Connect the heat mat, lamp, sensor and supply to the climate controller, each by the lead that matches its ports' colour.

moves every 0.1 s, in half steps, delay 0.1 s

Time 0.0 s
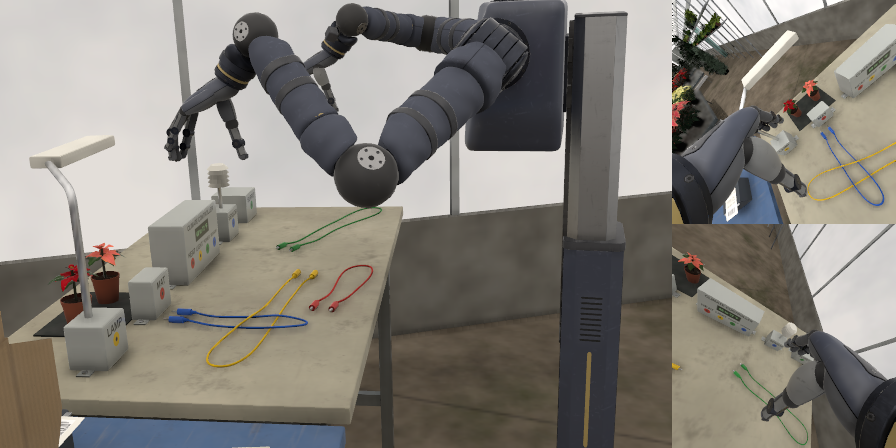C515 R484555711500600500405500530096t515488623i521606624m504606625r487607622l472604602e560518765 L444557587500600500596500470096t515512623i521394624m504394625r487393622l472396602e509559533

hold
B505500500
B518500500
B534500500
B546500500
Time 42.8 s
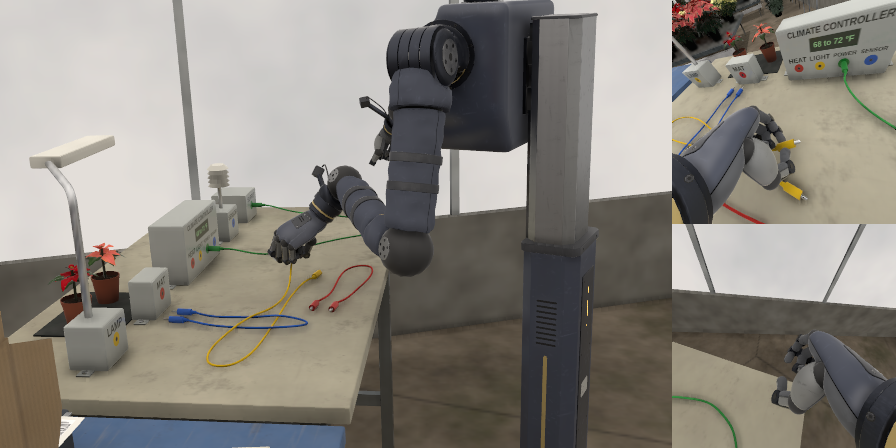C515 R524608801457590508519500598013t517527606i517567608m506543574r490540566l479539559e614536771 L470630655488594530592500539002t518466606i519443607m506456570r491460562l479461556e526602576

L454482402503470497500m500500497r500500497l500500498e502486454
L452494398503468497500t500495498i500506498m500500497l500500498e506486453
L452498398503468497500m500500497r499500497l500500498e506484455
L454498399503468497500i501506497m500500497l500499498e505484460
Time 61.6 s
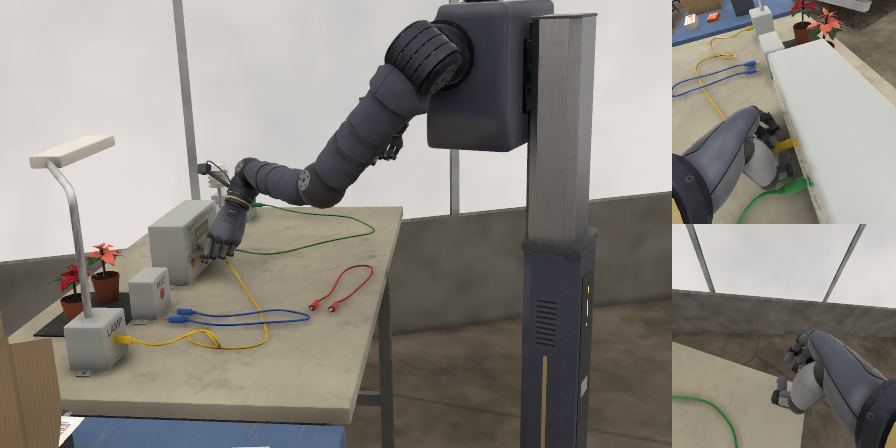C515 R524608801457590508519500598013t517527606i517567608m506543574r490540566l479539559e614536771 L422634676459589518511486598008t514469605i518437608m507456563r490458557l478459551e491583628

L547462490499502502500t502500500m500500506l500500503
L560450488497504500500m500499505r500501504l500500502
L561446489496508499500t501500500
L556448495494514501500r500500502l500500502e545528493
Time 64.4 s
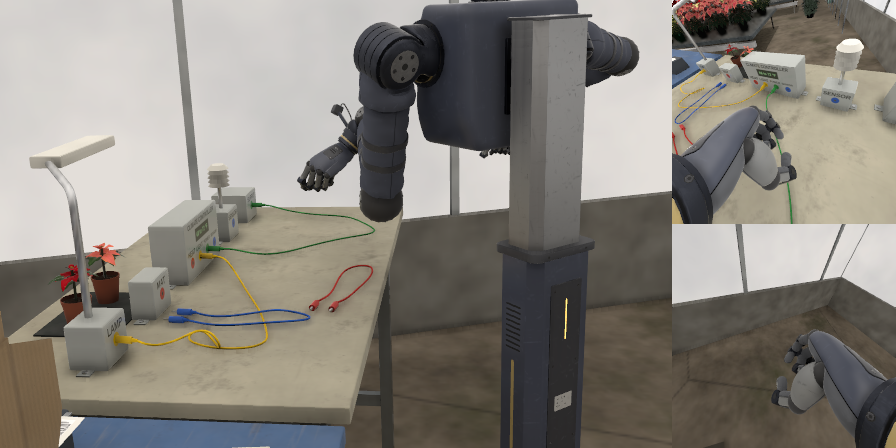C515 R613608808467590528565500576013t517527606i517567608m506543574r490540566l479539559e674536740 L487608730475590535581500559013t517472606i517433608m507456574r490460566l479460559e520598653

B499500421
B500500424
B500500429
R497500500 L498500499 B499500436
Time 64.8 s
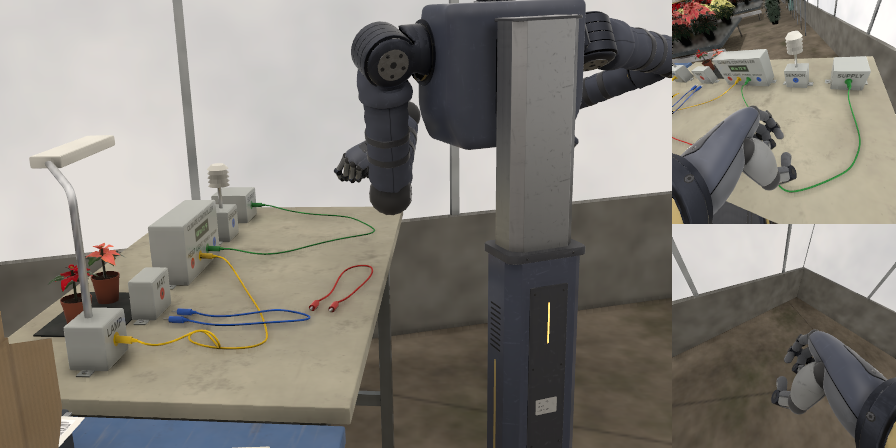C515 R652608796474590535580500559013t517527606i517567608m506543574r490540566l479539559e696536716 L511608749483590540592500539013t517472606i517433608m507456574r490460566l479460559e527598667

B499500443
B499500451
R497498500 B500500460
L497500500 B500500469
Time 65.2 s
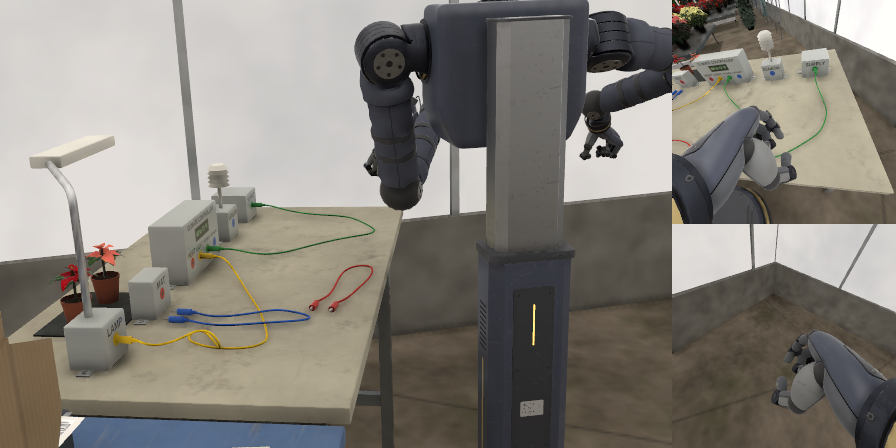C515 R677608783480590539589500546013t517527606i517567608m506543574r490540566l479539559e708536695 L531608759490590542597500523013t517472606i517433608m507456574r490460566l479460559e533598676

B500499479
B499499489
R496500502 L496500499 B495499497
B486499500
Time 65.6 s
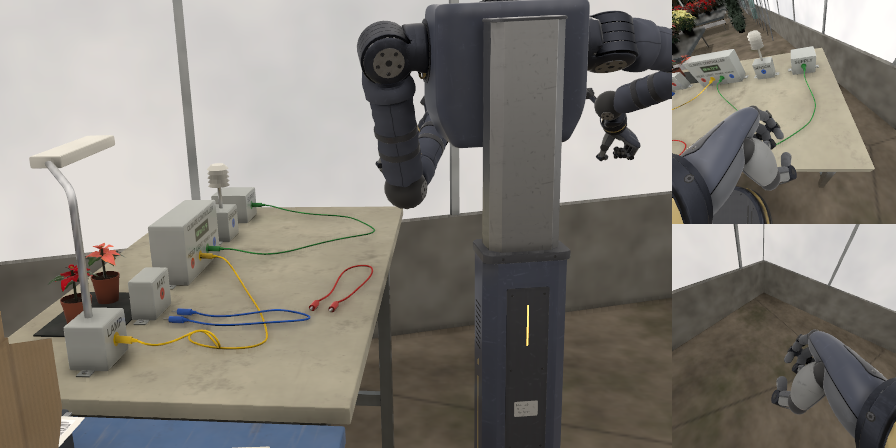C515 R685608778482590540591500541013t517527606i517567608m506543574r490540566l479539559e712536686 L537608761492590542598500518013t517472606i517433608m507456574r490460566l479460559e536598679

B473499500
B460500496
B450500492
B442501493
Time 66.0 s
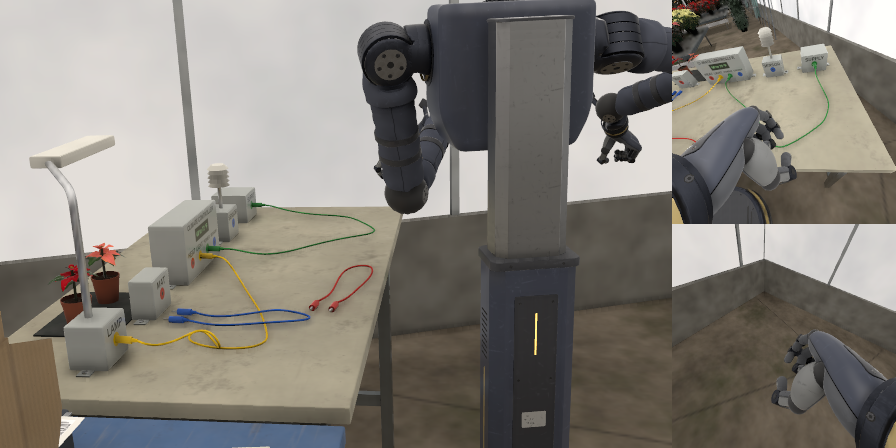C515 R683609767482590539591500542013t517527606i517567608m506543574r490540566l479539559e712536678 L536608749492590542598500519013t517472606i517433608m507456574r490460566l479460559e536598668

B437501494
B436501496
B439501497
B444501497
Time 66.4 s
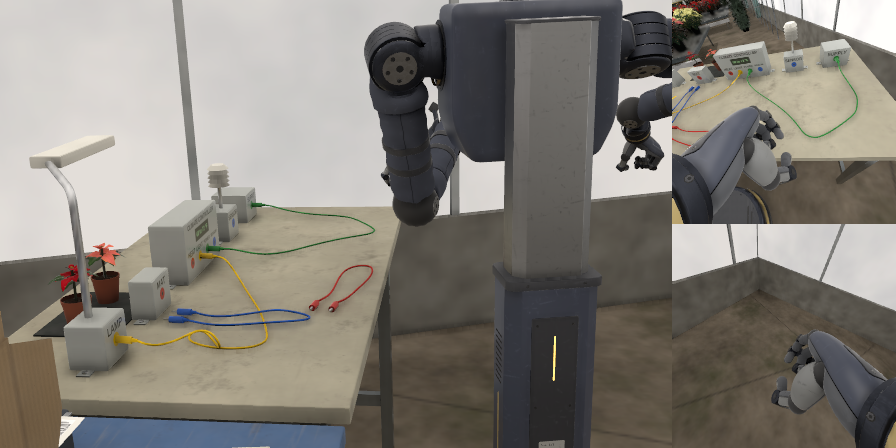C515 R686608739482590540591500541013t517527606i517567608m506543574r490540566l479539559e714536651 L539608722492590542598500519013t517472606i517433608m507456574r490460566l479460559e538598643

B452501498
R500502503 B463501499
B476501499
B489501500
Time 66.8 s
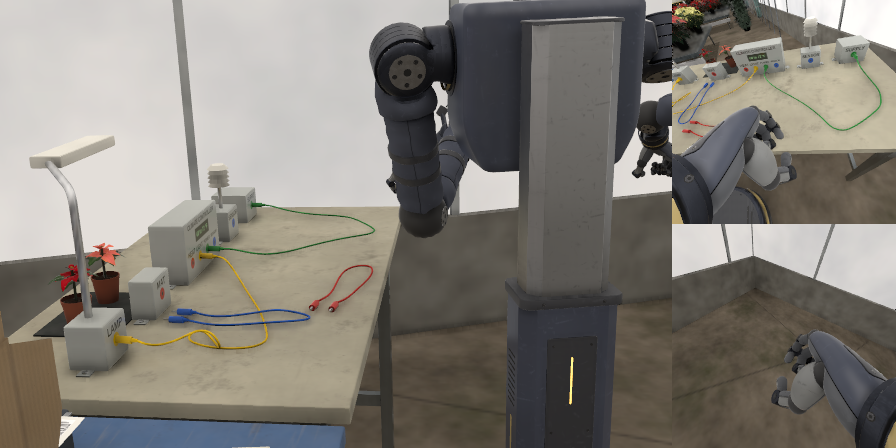C515 R688608719482590540591500541013t517527606i517567608m506543574r490540566l479539559e715536630 L540607702492590543598500518013t517472606i517433608m507456574r490460566l479460559e539598622

B498501504
B501501511
B501501518
B500501524
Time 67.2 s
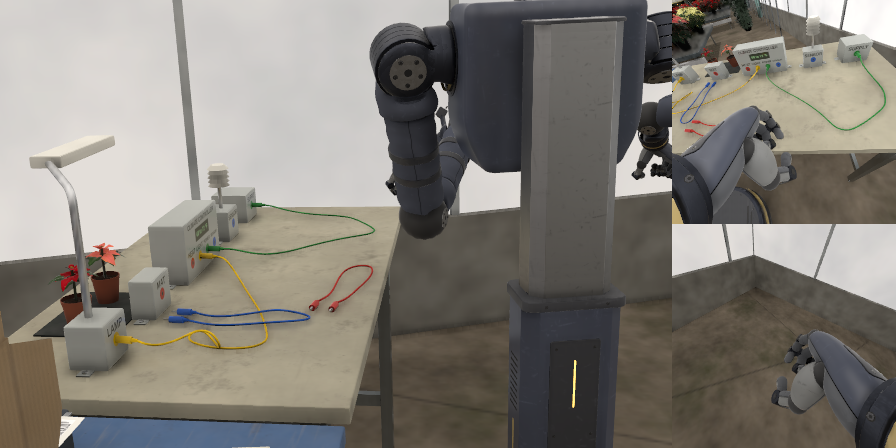C515 R686609720481590540591500542013t517527606i517567608m506543574r490540566l479539559e715536628 L539608702492590542598500520013t517472606i517433608m507456574r490460566l479460559e539598619

R497496497 L498498496 B500501529
R497498500 B500501534
B500501540
B500501545
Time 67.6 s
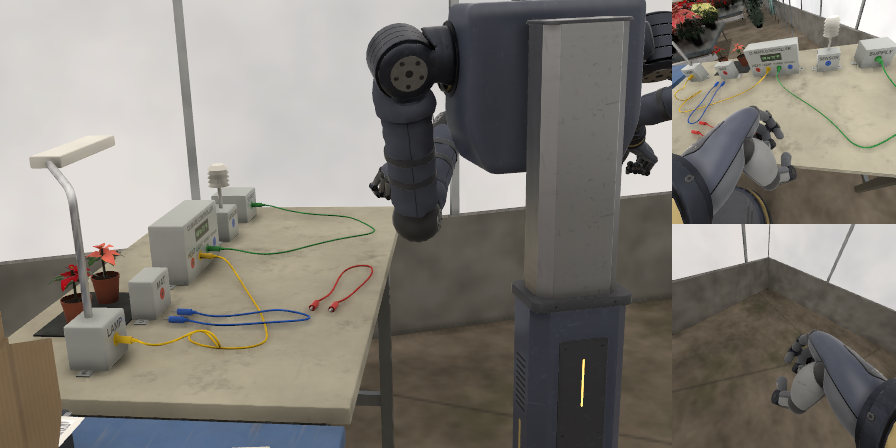C515 R673608728478590538587500550013t517527606i517567608m506543574r490540566l479539559e710536638 L528608696488590541596500528013t517472606i517433608m507456574r490460566l479460559e535598615

L498500499 B500501551
R498498499 L497500497 B500501556
B500501560
R497500500 B500501564
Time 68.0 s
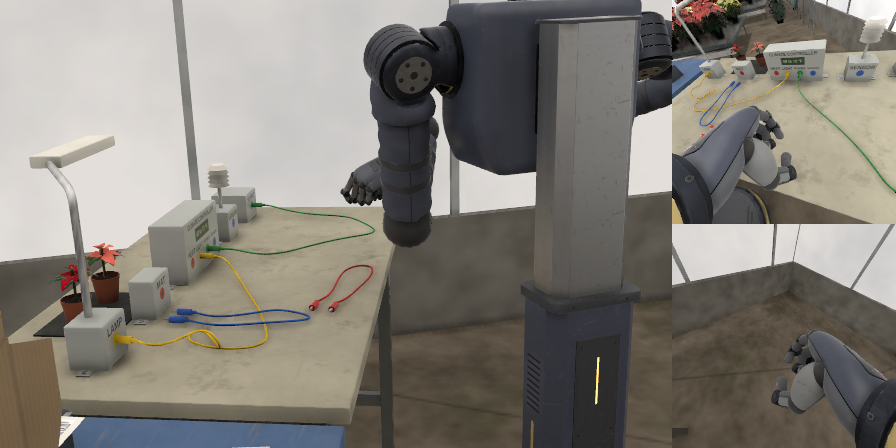C515 R648608740472590534578500563013t517527606i517567608m506543574r490540566l479539559e700536656 L509608686482590539590500543013t517472606i517433608m507456574r490460566l479460559e530598607

B500501569
B500501573
L498498499 B500501576
R498498499 B499501579
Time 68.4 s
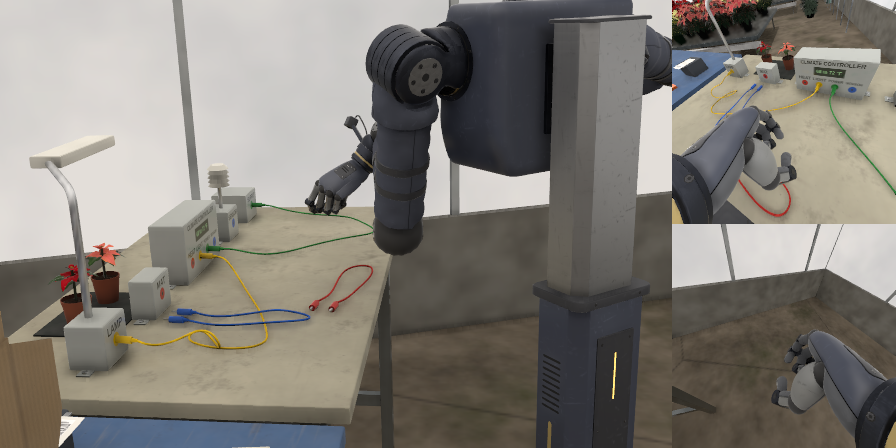C515 R612609750466590527563500577013t517527606i517567608m506543574r490540566l479539559e681536678 L488608668474590534580500560013t517472606i517433608m507456574r490460566l479460559e524598596

B499501582
B500501584
B500501586
L498502499 B499501586
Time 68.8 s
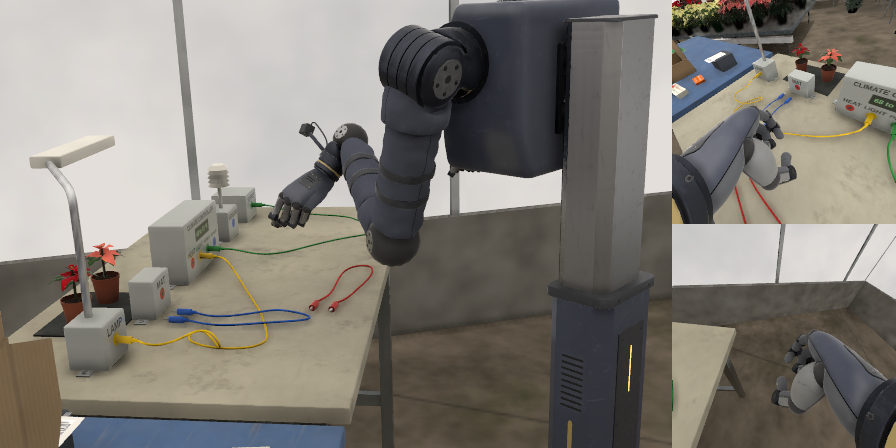C515 R568608751460590518543500591013t517527606i517567608m506543574r490540566l479539559e653536698 L468608642466590527563500578013t517472606i517433608m507456574r490460566l479460559e521598581

R498500499 B499501587
B500501587
B500501587
R500500500 B499501586
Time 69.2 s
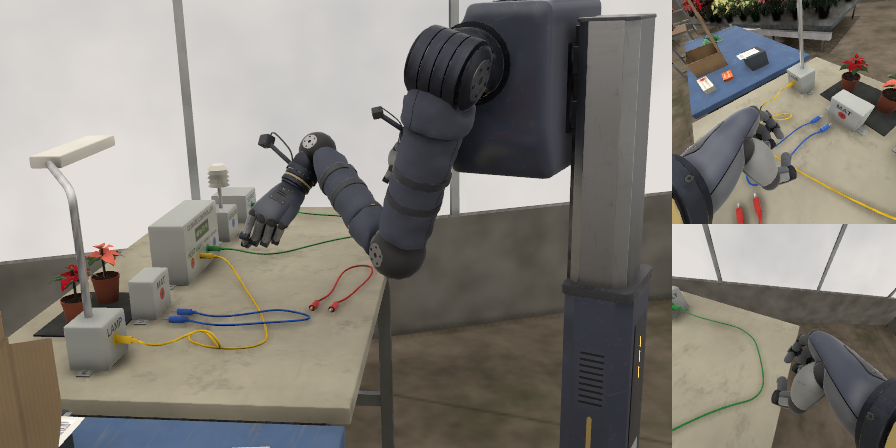C515 R524608741457590508518500598013t517527606i517567608m506543574r490540566l479539559e619536711 L455608609461590518541500591013t517472606i517433608m507456574r490460566l479460559e522598564

B499501585
B499501583
B499501581
B499501578
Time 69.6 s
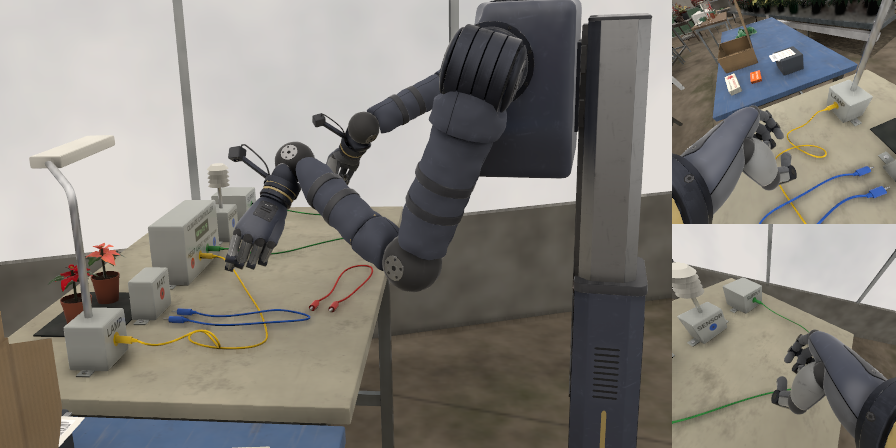C515 R485608721456590497493500600013t517527606i517567608m506543574r490540566l479539559e584536715 L450608576458590507517500599013t517472606i517433608m507456574r490460566l479460559e526598549

B499502575
B499502571
B499502567
L502498501 B499502563
